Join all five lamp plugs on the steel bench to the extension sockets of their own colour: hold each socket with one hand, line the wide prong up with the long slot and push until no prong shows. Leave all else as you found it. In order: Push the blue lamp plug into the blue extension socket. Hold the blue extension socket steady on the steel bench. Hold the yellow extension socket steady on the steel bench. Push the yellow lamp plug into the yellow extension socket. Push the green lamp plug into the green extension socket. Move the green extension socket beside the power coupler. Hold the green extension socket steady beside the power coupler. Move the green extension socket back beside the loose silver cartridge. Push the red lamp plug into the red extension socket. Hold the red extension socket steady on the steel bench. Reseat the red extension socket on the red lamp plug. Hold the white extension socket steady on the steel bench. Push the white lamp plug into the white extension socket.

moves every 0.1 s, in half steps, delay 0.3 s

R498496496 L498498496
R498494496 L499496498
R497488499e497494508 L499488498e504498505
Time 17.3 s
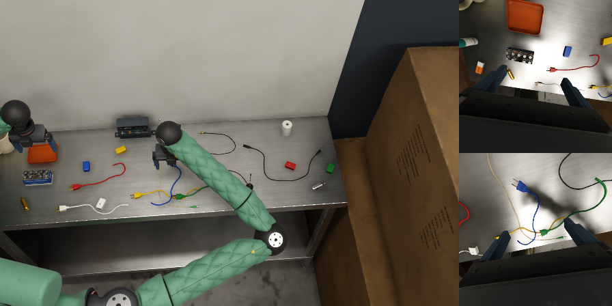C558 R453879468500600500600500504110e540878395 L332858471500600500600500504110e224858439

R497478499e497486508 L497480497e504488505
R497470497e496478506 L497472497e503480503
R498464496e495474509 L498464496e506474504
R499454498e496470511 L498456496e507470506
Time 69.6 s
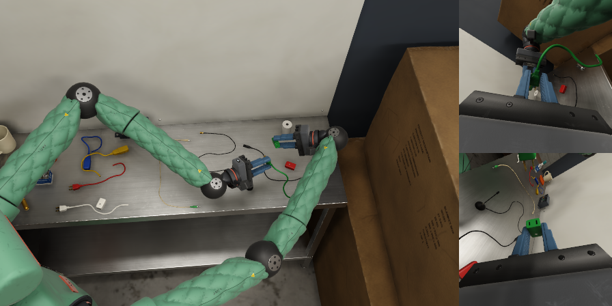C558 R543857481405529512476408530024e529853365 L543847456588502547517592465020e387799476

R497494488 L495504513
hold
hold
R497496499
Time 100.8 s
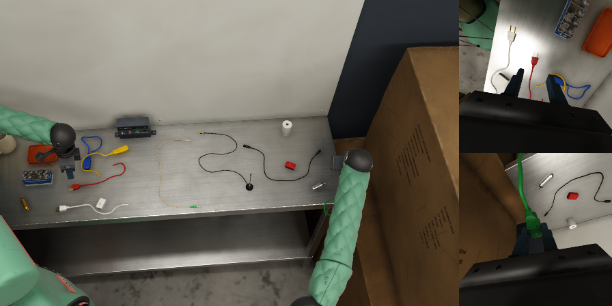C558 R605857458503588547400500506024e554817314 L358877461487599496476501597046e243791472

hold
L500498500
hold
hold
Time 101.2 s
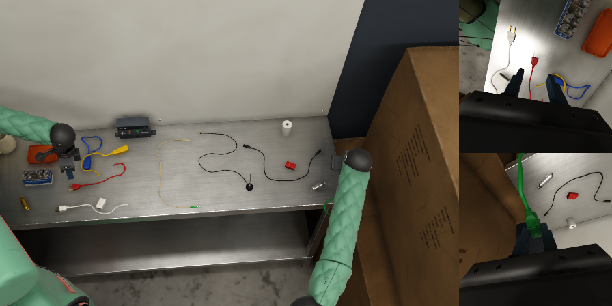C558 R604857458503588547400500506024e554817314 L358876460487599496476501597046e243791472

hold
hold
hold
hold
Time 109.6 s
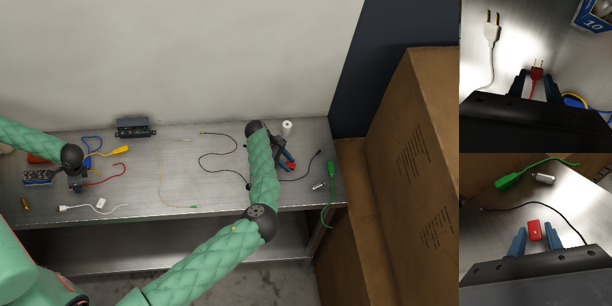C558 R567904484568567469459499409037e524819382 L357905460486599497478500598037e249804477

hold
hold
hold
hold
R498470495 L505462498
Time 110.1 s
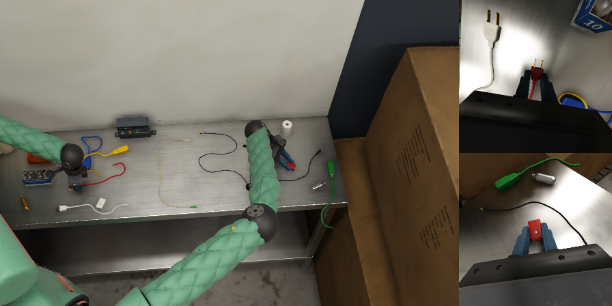C558 R567904484568567469459499409024e524819382 L357905460486599497478500598021e249804478

R492440492500498500500 L515424500502498499500e512466503
R484418488500490504500 L539400504502494499500
R473416479500482509500 L563394509500490500500
R463424475501474513500 L584402513500484500500
R456434474499468513500 L602416518500478500500e599452541
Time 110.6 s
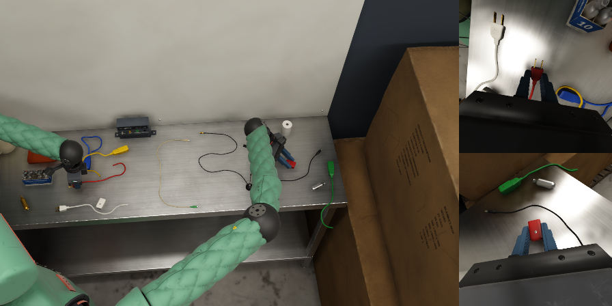C558 R566896484568567471461499408024e528811378 L360895460487599497477500597021e250798478

R451446474499464513500 L610434521500476500500e610456541
R445452474500462515500 L617442522502476499500e617462537
R441458471499458513500e527470447 L622452522501474497500e624470532
R440462470500456511500 L625458521501472497500e627474529
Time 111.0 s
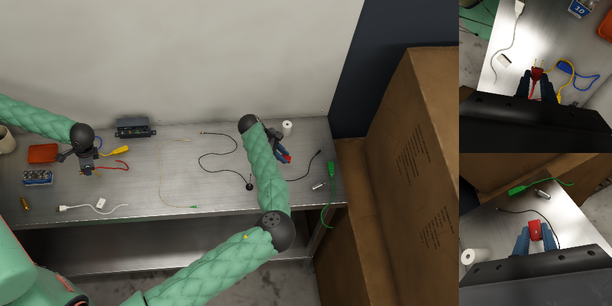C558 R557880479567573485482497402024e537799364 L379875464487599495464500593021e268788485

R440468470502456510500 L623466520502472499500e629482524
R439472470501452508500 L627470520502472499500e629488519
R441478471502454505500 L625478521501472497500e624494513
R439480470504454505500 L630482521501472497500e629498508
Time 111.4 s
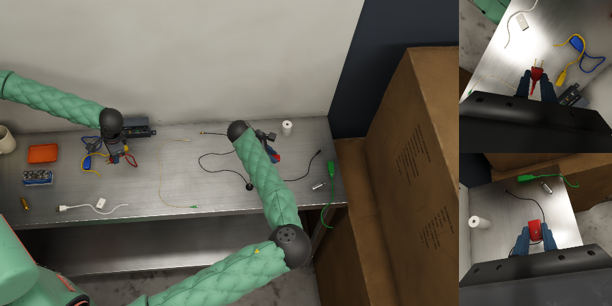C558 R546872474563578504510497401024e542793353 L403867469489599493448500586021e287782490

R438482473505452502500 L630484521501472497500e632502502
R438484475506452499500 L625488521502472499500e624508497
R438486475505454498500 L626490518502472499500e626514492
R439488477507456497500 L624494517501474497500e630516486
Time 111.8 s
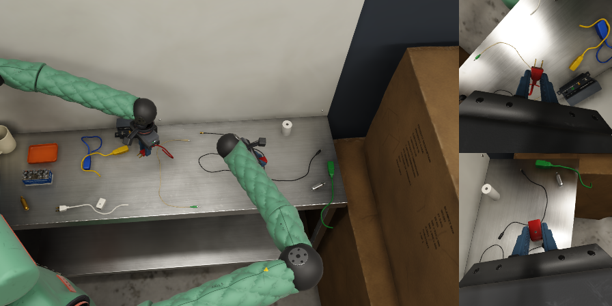C558 R531867467553580529548500412024e548790335 L435861475491599491429500571021e320778492

R438490479508456494500 L624498517499474498500e629518480
R437490482509456491500 L626500516500474500500e633526474
R439492486509460491500 L622502514502474499500e630532468
R444494488510464493500 L614506510502476499500e620536464
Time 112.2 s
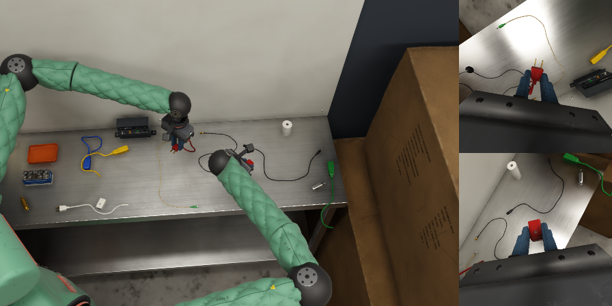C558 R518865462541577550575503434024e551790323 L464860479493599489416500554021e347779489

R447494495510468493500 L601508505501480497500e613536463
R458494499508476492500 L582510498501486497500e597532463
R466496507505484496500 L564512491502490499500
R476498515504492498500 L546512486500494500500
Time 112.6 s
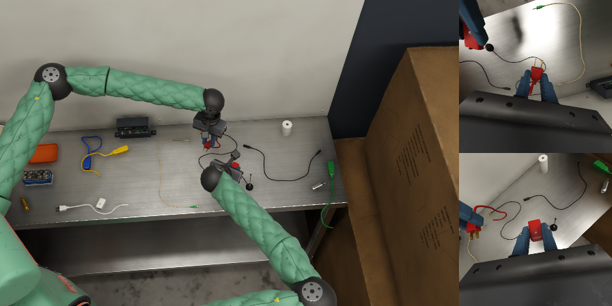C558 R506864459528570565591501459024e552792317 L491861481494599487407499537021e371783482

R488498518 L523508483
R495496518 L505506482
L497502488
R496496502
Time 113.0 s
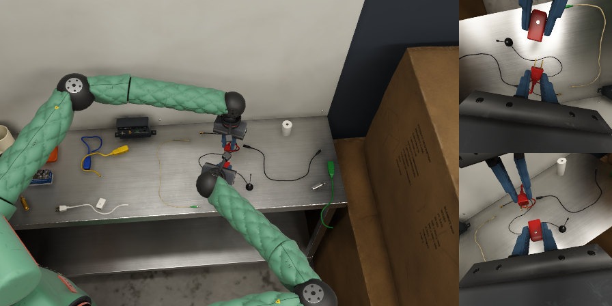C558 R501864461523567571595500469024e552792320 L505864479495599487405499531021e382786478

hold
hold
hold
hold
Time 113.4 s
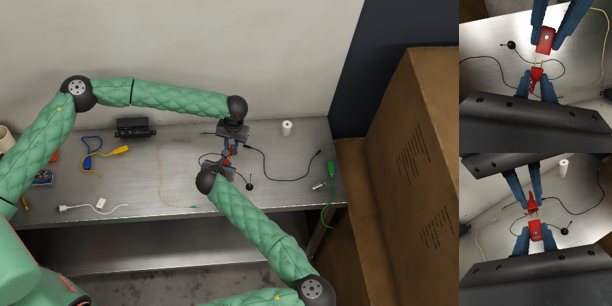C558 R501863463523567571595500469024e552792321 L506865477495599487405500531021e382787478

L494496501
R492496501 L492496501
hold
L496496500
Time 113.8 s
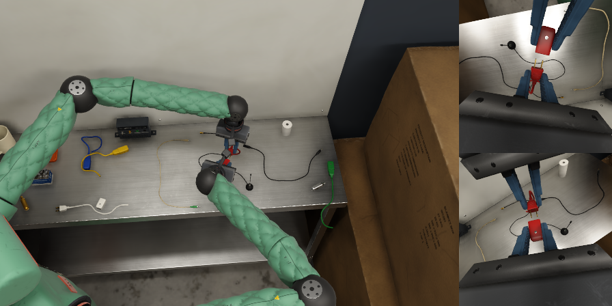C558 R501864463523567571595500469024e552792321 L506865477495599487405500531021e382787478

hold
hold
hold
hold
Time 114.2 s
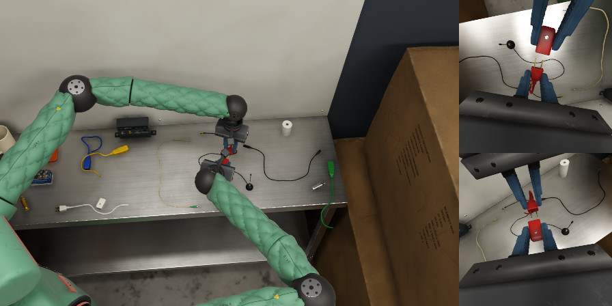C558 R500863463523567571595500469024e552792321 L505865477495599487405500531021e382787478

hold
hold
hold
L494496496
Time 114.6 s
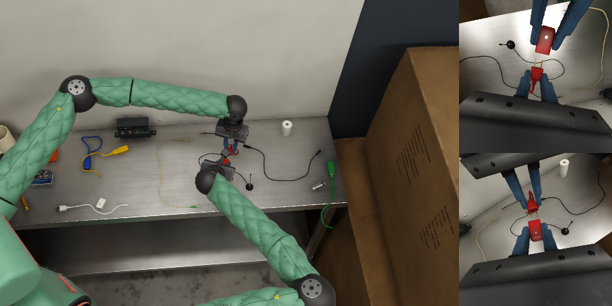C558 R500864463523567571595500469024e552792321 L505865477495599487405500531021e382787478

L492498492
L493498490
L492496488
L492496488
L492496488e515510493
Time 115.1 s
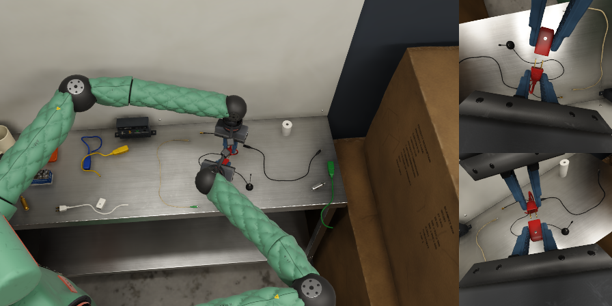C558 R500864463523567571595500469024e552792321 L504865477495599487405500531021e381787478

L492496486e515508493
L492496486e513510494
R498496501 L492496488
hold
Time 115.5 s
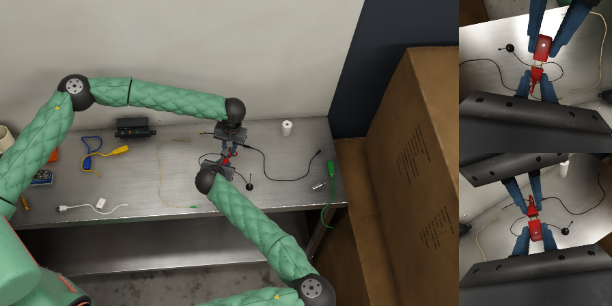C558 R500864463523567571595500469024e552792321 L504865474495599487405500531021e380785478

hold
L497498497
hold
hold
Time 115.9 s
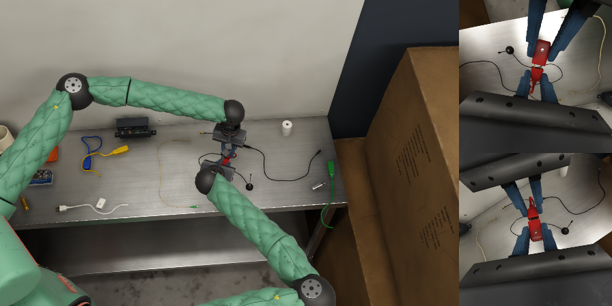C558 R500863463523567570595500469024e552792321 L503864473496599487405500531021e380785478

hold
L491496484498500501500
L488496473496500500500
L486496469494500501500
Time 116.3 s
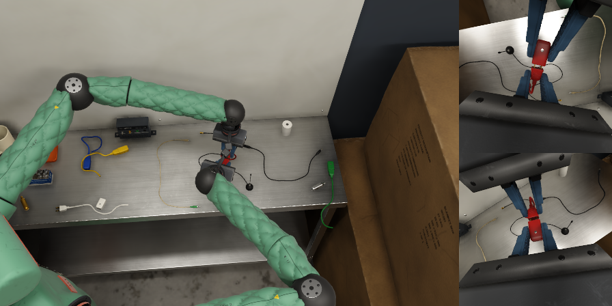C558 R500864463523567570595500469024e552792321 L503865473495599487405500531021e380785478

L488496468493502503500
R502498510 L490498474493502503500
R506498513503500497500
hold
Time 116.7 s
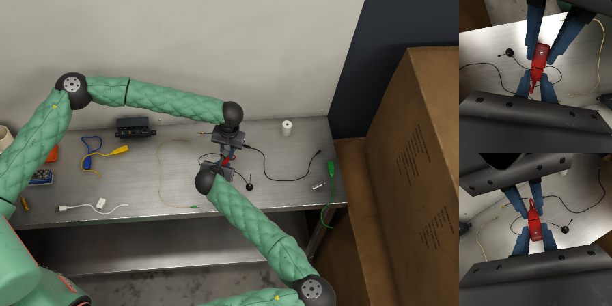C558 R499863462522568570595500469024e552792321 L502865470496599487405500531021e378785479

hold
hold
hold
hold
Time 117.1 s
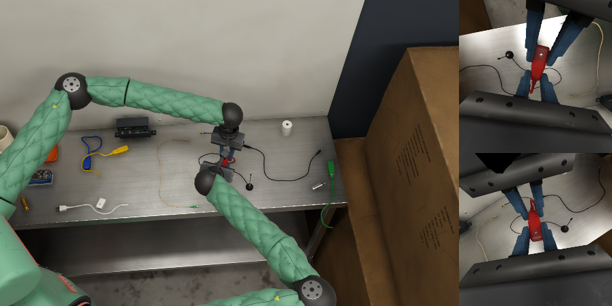C558 R499864461522568570595500470024e552792320 L502865469496599486405500531021e378785479

hold
hold
hold
hold
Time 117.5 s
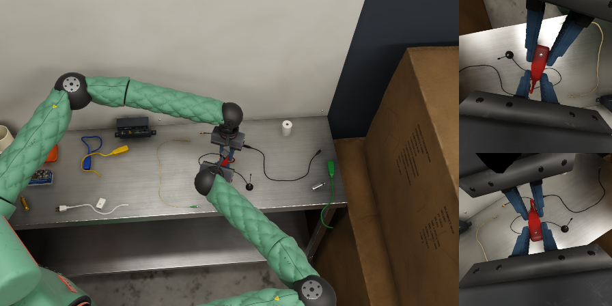C558 R499863461522568570595500470024e552792320 L502865469496599486405500531021e378785479

hold
L498498496496502502500e522512490
L502498510501502502500e526514489
L502498514e524516489
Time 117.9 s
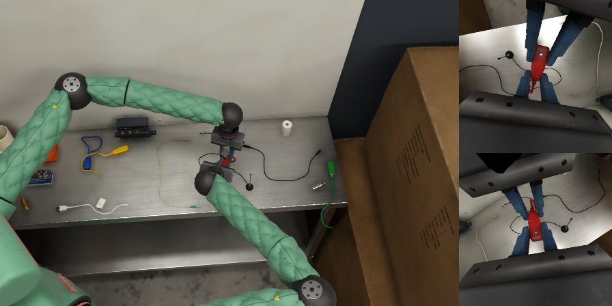C558 R499863461522568570595500470024e552792320 L502865469496599486405500531021e378785479

L499498513502500499500e519518494
L498496510
hold
hold
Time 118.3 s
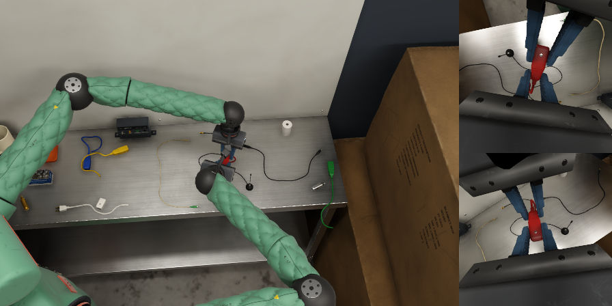C558 R500864463523567571595500469024e552792322 L503865471495599486405500531021e380785479

hold
L496498500502500499525
L494498496
L494496496
L496490500
